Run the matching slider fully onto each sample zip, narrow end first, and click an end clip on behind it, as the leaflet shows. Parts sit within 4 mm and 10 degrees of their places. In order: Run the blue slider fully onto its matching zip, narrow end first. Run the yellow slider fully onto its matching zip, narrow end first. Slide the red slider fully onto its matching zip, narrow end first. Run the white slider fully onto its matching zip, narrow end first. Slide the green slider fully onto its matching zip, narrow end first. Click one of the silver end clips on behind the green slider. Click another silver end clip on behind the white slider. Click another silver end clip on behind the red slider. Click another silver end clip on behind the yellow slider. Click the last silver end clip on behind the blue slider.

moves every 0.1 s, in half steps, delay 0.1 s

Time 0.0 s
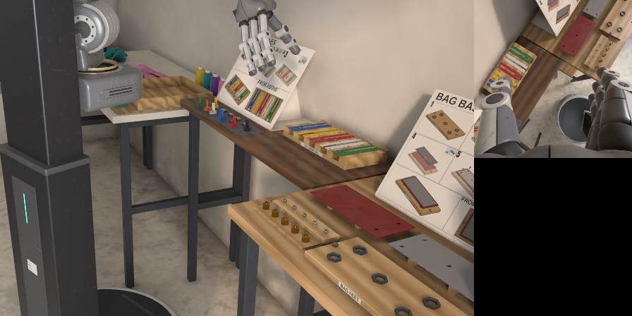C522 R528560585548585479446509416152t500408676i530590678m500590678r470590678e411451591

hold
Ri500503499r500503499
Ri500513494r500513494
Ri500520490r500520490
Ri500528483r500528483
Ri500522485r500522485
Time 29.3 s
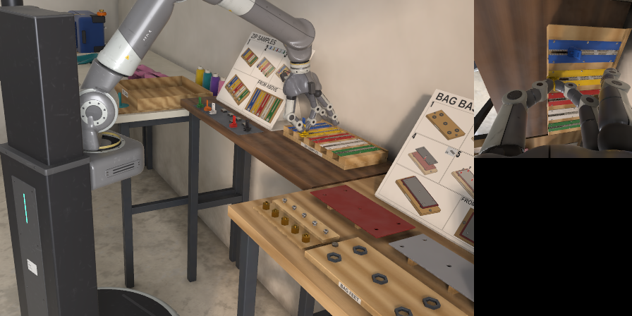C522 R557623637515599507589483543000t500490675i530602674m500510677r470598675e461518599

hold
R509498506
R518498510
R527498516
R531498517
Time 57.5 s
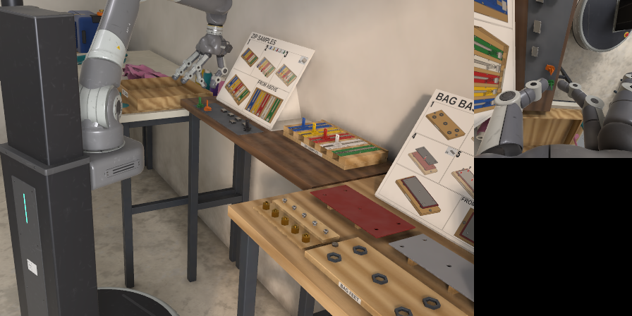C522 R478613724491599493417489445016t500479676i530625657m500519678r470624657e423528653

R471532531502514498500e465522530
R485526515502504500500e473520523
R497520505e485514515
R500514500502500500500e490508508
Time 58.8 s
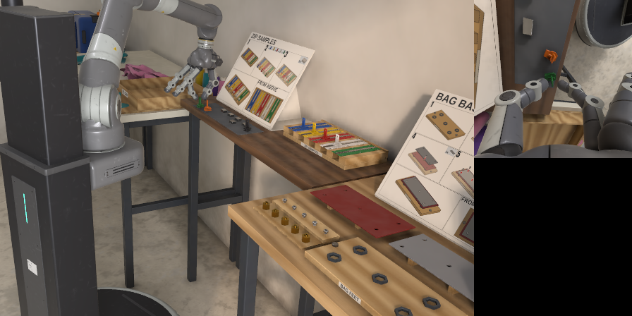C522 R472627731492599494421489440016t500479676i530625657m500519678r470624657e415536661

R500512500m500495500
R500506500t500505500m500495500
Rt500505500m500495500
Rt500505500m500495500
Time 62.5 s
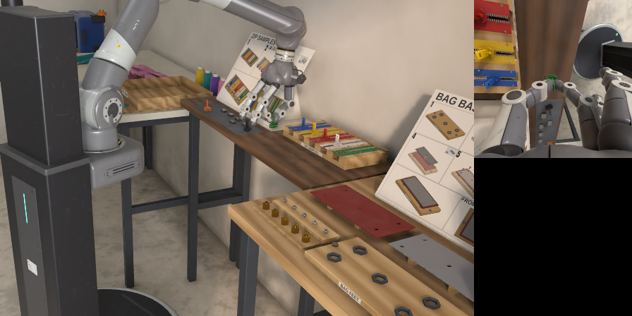C522 R536616634489599494414487450000t500490675i530595677m500509678r470595676e448523633

R568500396498504500500
R566502397500504500500
R566504399
R562512405500502498500
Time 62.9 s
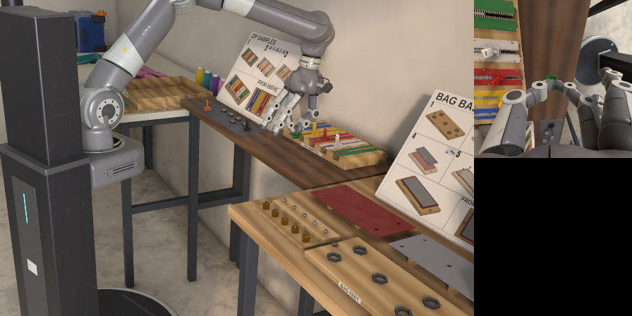C522 R551617611488599494413486452000t500490675i530595677m500509678r470595676e463529628

R558520416500504498500
R557526450
R555524483
R544516505
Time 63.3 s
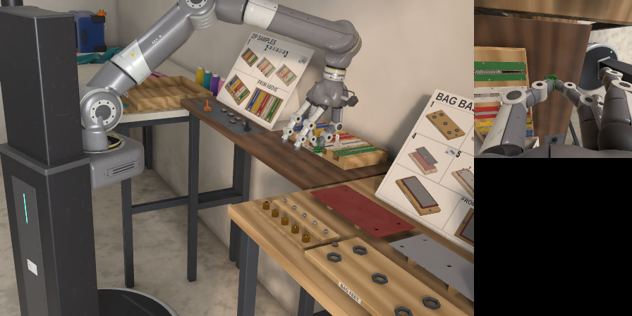C522 R564620594487599495412486454000t500490675i530595677m500509678r470595676e477538620

R530504512498500498500
R518500512
R509500508
R505500503
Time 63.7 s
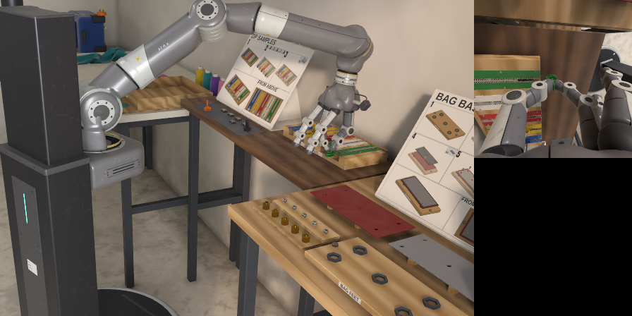C522 R571622595488599494412486454000t500490675i530595677m500509678r470595676e483544619

hold
hold
hold
hold
R502498502
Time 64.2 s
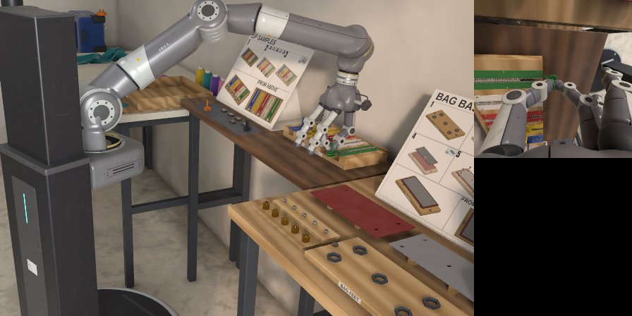C522 R572623596488599494412487454000t500490675i530595677m500509678r470595676e484545619

R505498503500498502500
R509498504
R511500504
R511500506t500518491m500466479r500499500
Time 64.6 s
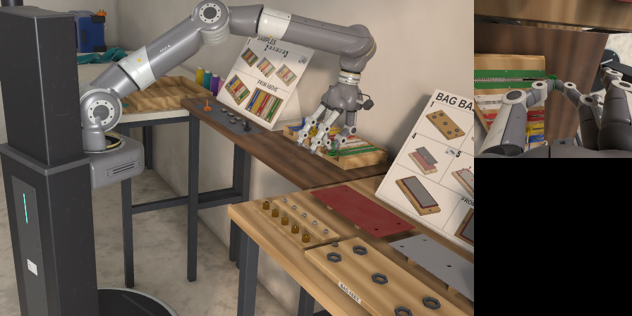C522 R573622596487599493413486453000t500490675i530595677m500509678r470595676e485546618

R509500506500500500500
R509498506
R509498504
R511498504
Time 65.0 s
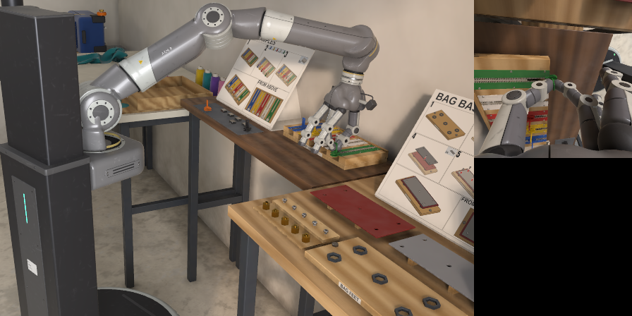C522 R576623598487599493413485453000t500490675i530595677m500509678r470594676e487548617

R511498506
R509498506
R509498506
R507498504
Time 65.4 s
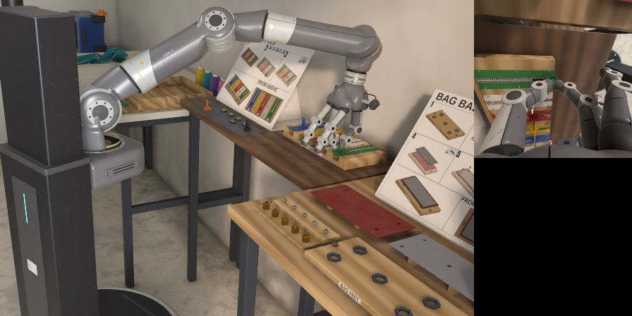C522 R578623599487599493413485453000t500490675i530595677m500509678r470594676e488551617

hold
hold
R509498504
R520498510
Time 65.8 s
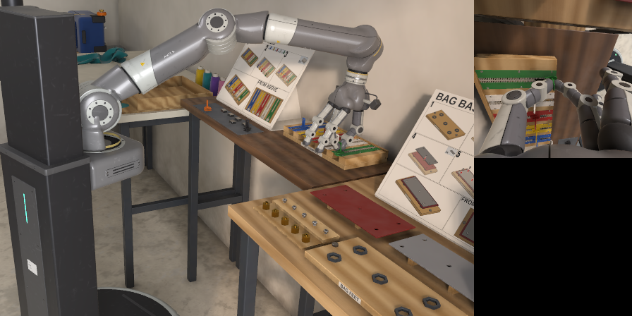C522 R579623599487599493413486453000t500490675i530595677m500509678r470594676e489552616

R528498514
R531498517
R529498516
R522498513
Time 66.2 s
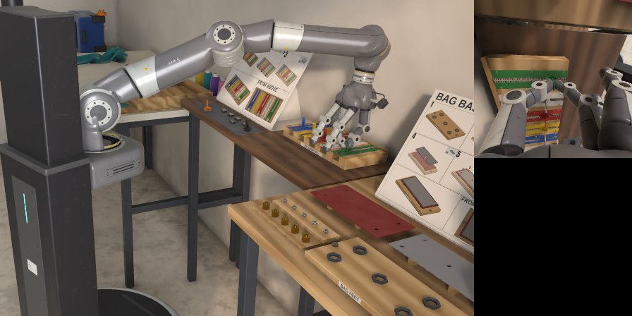C522 R585623603487599493413485453000t500490675i530595677m500509678r470594676e494559613

R511498506
hold
hold
Rt500514493m500473485
R500498500t500505498m500490496
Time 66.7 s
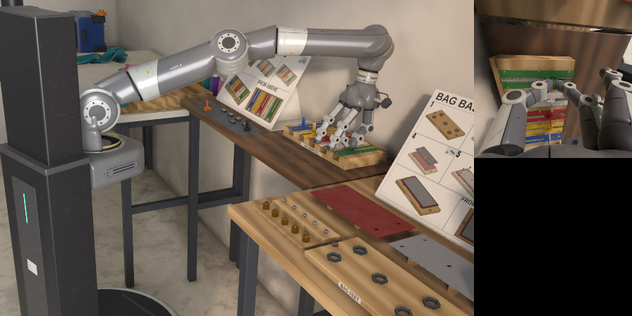C522 R587623603487599493413485454000t500490675i530595677m500509678r470594676e498564609

Rt500499500m500501500
Rt500498500m500502500
Rt500497500m500503500
Rt500496499m500503499
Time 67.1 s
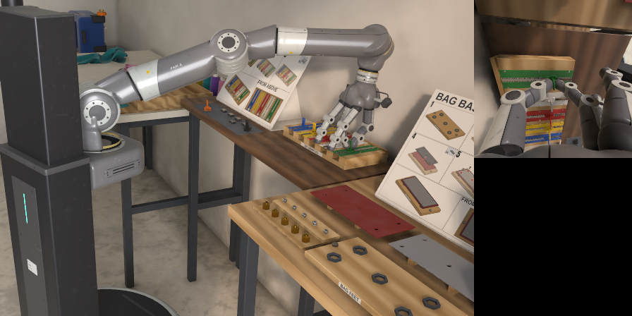C522 R587622603487599493413486453001t500487675i530595677m500512679r470594676e497564609

Rt500492500i500515492m500507499r500514493
Ri500520488m500506500r500520489
Rt500495501i500521487r500522486
R498490500t500493501i500516489m500506501r500516489
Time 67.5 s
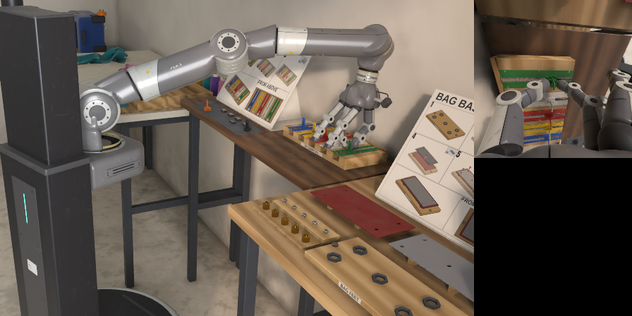C522 R587622604487599493413486453014t500481675i530609669m500518678r470609669e497564610

R500474500t500492500i500511491m500508500r500512491
R496456501498494500500t500493500i500507494r500507494
R485444503495480495500r500503497
R476446505493466493500i500505496r500502498
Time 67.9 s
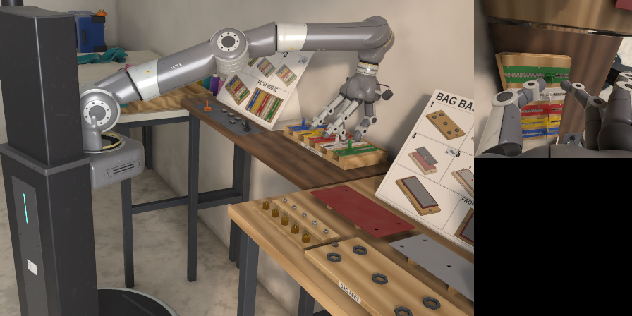C522 R587616603488599492414486450028t500474676i530620661m500525678r470623659e497563608

R470462508492460490500
R473484505492458488500
R470488506492456488500i500501499
R466488505493452484500
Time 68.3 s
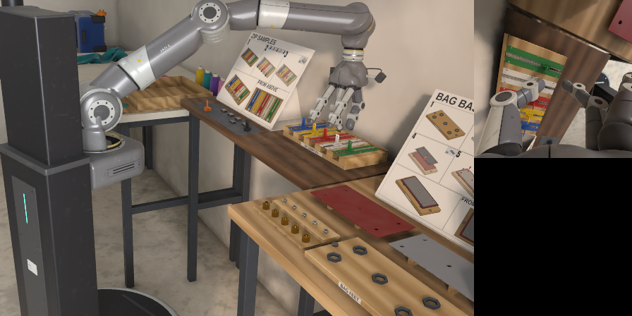C522 R581609605500599485433489427030t500472676i530625657m500526678r470625657e484546619

R464490505493444482500
R460490506496438481500
R458488508499434477500e398416479
R456488505501428476500e397426475
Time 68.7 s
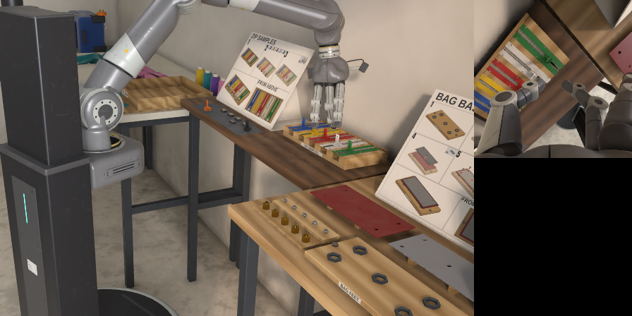C522 R573607606520597487469493405030t500472676i530624657m500526678r470625657e465527622

R454488503505424476500e407434454
R454490503509428477500
R455488501510436480500
R459486502509448486500
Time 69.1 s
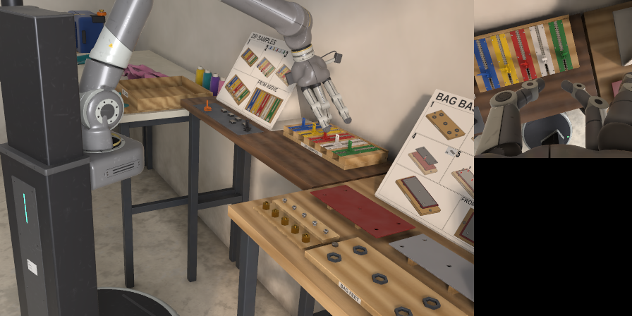C522 R564605607540591508524498403030t500472676i530624657m500526678r470625657e444512611

R467490503508462491500
R481496502505480495500
hold
R500498500
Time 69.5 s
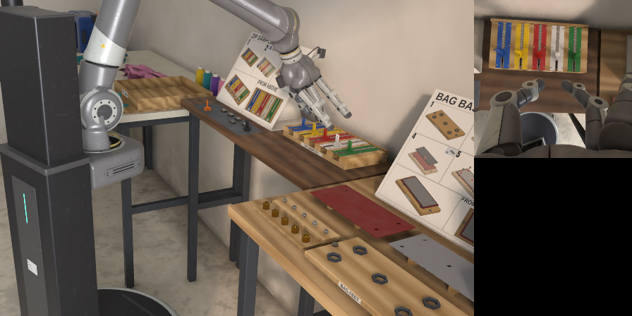C522 R558603608542588521546499411030t500472676i530624657m500526678r470625657e436507600

hold
hold
hold
Rt500497501m500502501
Rt500484505m500516504
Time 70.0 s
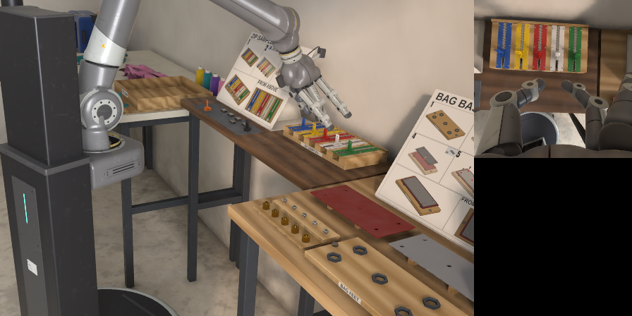C522 R558603608542588522546500411030t500472676i530624657m500526678r470625657e436507600

Rt500460507m500536505
Rt500445502m500553501
Rt500451496m500549496
Rt500470494
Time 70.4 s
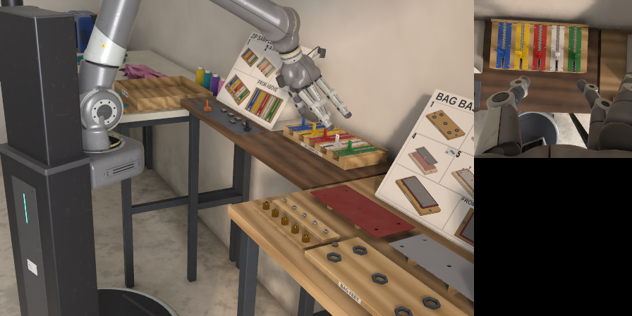C522 R558603608542588522546500411114t500431683i530624657m500569683r470625657e436507600

Rt500482494m500514496
Rt500490496
hold
R497502505t500506499m500493500
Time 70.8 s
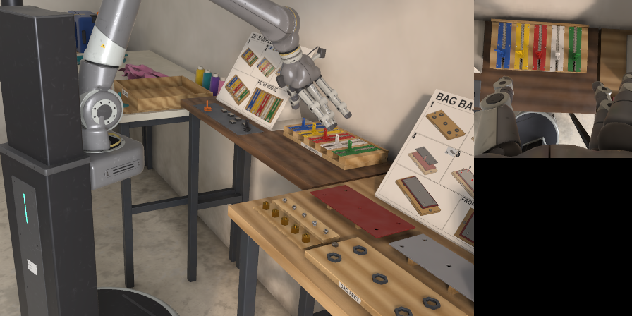C522 R558603608542588522546500411152t500408676i530624657m500590678r470625657e436507600

R490504518t500512500m500489500
R481504535m500489500
R469506553498502500500t500510499m500490499
R462510568t500508499m500490499
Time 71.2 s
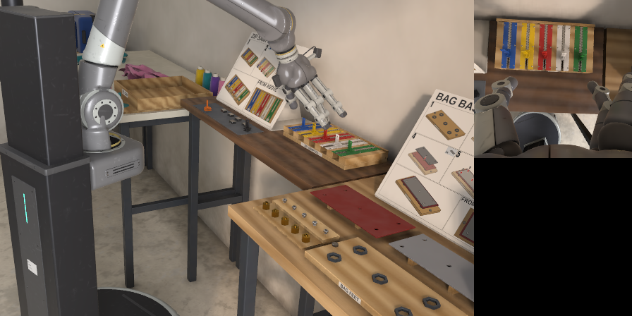C522 R555603613542588521546500411136t500419676i530624657m500578679r470625657e434507600

R455510579498504500500t500507499m500490499
R452512584498504500500t500506500m500488500
R449512590498504500500t500506500m500488500
R448512594498506500500t500507500m500487500
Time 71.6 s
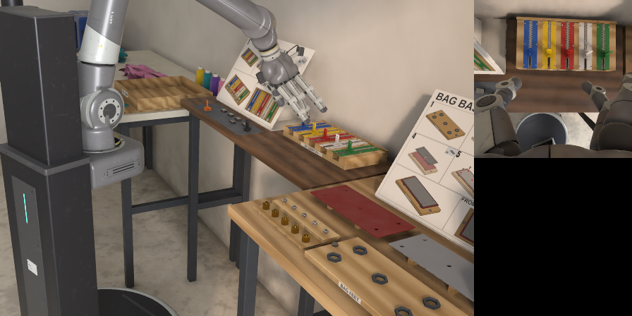C522 R545606631543588519543498410114t500427676i530624657m500565678r470625657e427505599

R448512594496506497500t500508500m500488500
R447514591496506497500t500509500m500488500
R446512593498506500500t500509500m500488495
R448514594498506500500t500509500m500488490
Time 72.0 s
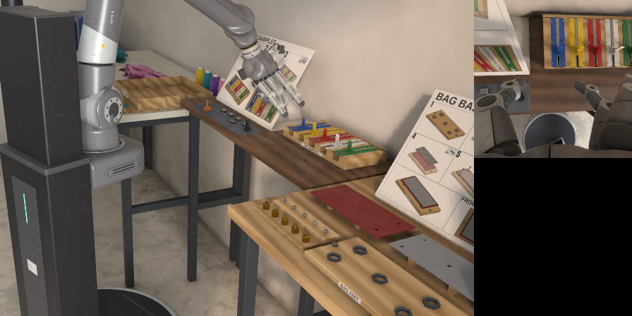C522 R533609651546588515539495408091t500435676i530624657m500550678r470625657e423505601

R448514594496506499500t500510500m500487483
R449514592496506499500t500510500m500488487
R448512594498506498500t500510500m500489492
R448512594498506498500t500511494m500491498
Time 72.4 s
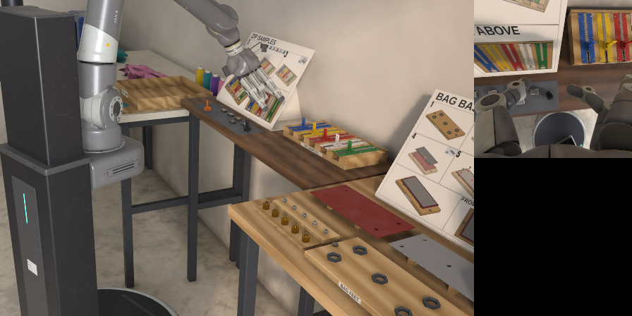C522 R522612672547588510534493406064t500446676i530624657m500533661r470625657e421506608

R447512591498504498500t500512489m500495500
R449514592498504500500t500512485m500497500
R449514592496506499500t500513487
R449518592t500510491
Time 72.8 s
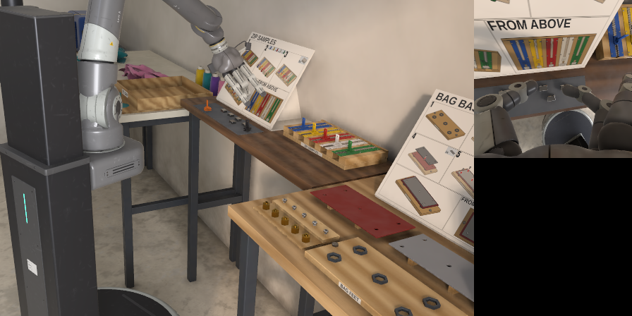C522 R510614692548587507530491405042t500461664i530624657m500527660r470625657e419508619

R449524588498504498500t500507496
R455528579t500505499
R462534568498502500500t500495504i500499501m500495498r500499501
R471536553t500502501i500500499m500499500r500500501
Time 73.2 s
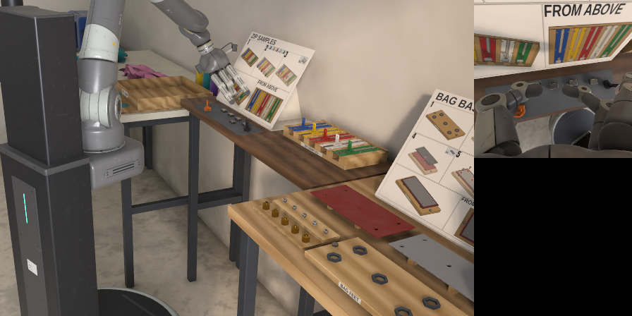C522 R499620710550587503527488404033t500470657i530624657m500526660r470625657e416514634

R481534535500502500500
R488530520i500501499
R494524511
R499516504m500501500
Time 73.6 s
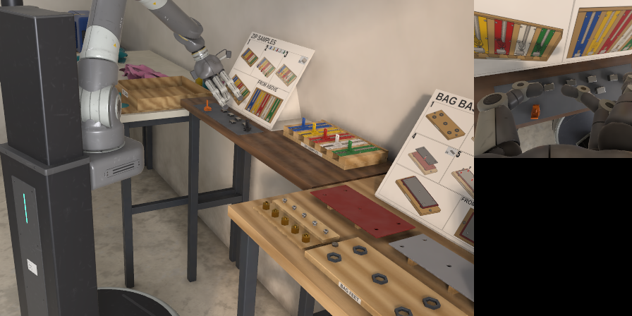C522 R495627717550587502525488404031t500471658i530625656m500525660r470624658e414520643

R500510500r500501499
R500506500
R500504500
Rr500502498
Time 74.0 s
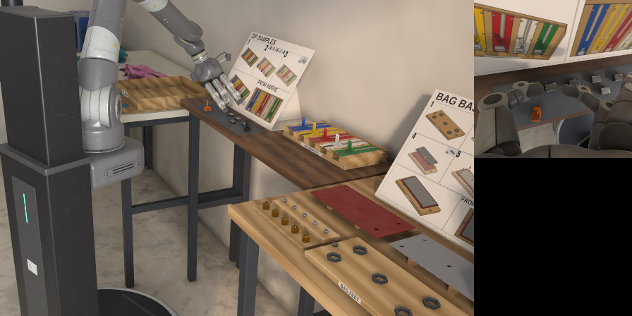C522 R495629718550587502526488404031t500471658i530625657m500526660r470623658e414521644

hold
hold
R498512500
R496524499
R496526499
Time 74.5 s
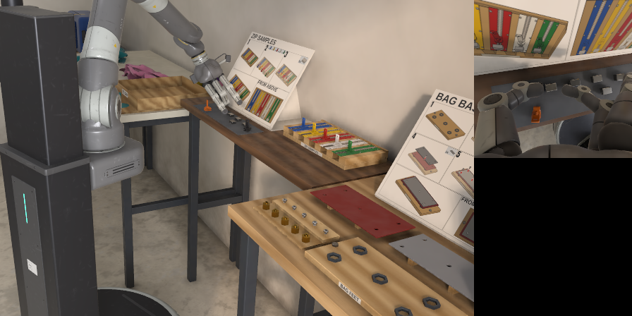C522 R495631718549587502526488404031t500471658i530625657m500526660r470623659e414521645

R500518500t500505500m500496500r500502498
R500514498m500495500
R500510500t500505500m500495500
R500506500t500504500m500495500
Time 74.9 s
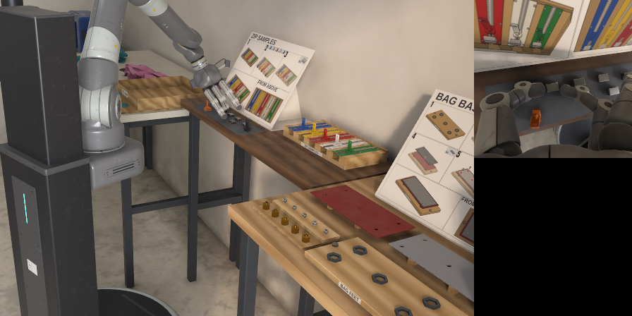C522 R495635718549587502526488404024t500475658i530625657m500522660r470622659e414522647

Rm500495500
R500500498500502500500t500503500m500495500
Rt500504500m500495500
Rt500501498i500499501m500497498r500502498
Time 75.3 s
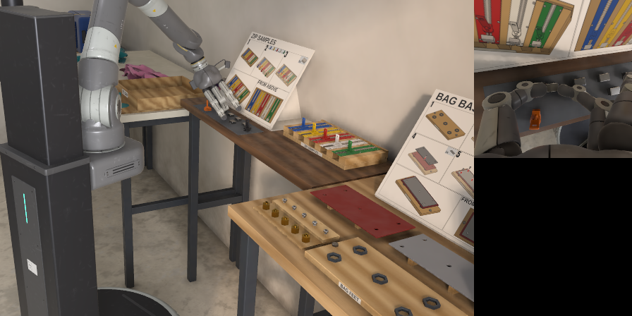C522 R495636717550587502525488404017t500477659i530625657m500518661r470622659e414523647

R500500500t500503497i500495505m500493496r500499500
Rt500505495i500493506m500489493r500495504
Rt500506496i500493506r500493506
Rt500507496i500492506m500489494r500494505
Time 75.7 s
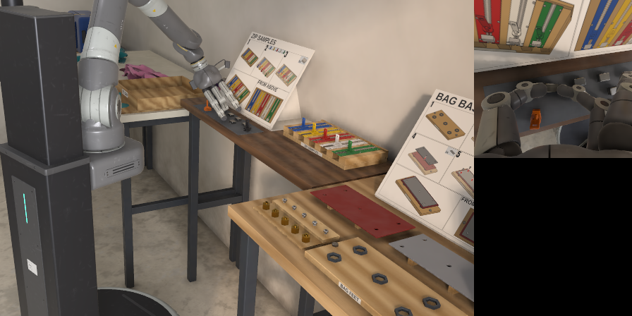C522 R495636718550587502525488404016t500477658i530620661m500517660r470616664e414523647

Ri500492506r500495503
R500496500t500507497i500492506r500495503
R500482500i500492505
R502464500i500492505r500499501
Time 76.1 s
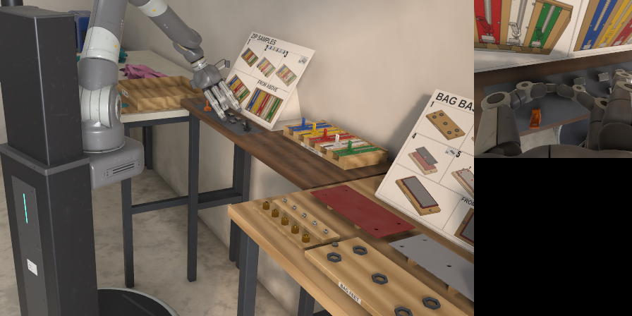C522 R495635717550587502525488404016t500477658i530611668m500517660r470607671e414523647

R506438493
R512424482500498500500i500493504
R530442451
R553474421500498500500
